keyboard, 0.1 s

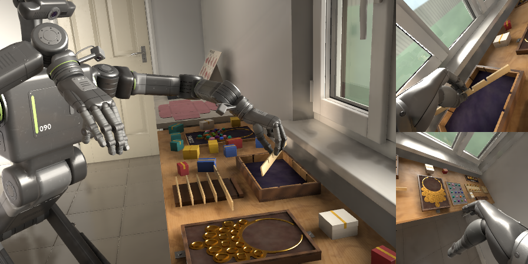R -210 209 712, -1 100 0, 79 0 -61, 96, tips 15 -12 123, 21 106 124, 4 106 125, -13 107 122, -28 104 102. L 195 376 1042, 21 97 -10, -87 24 42, 0, tips 15 -41 124, 23 -55 125, 7 -55 125, -10 -43 56, -22 -42 51. Base. Camera 466, -2 28 96, 100 8 0

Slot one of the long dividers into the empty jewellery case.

L> d7 f1 w3 q7 l1
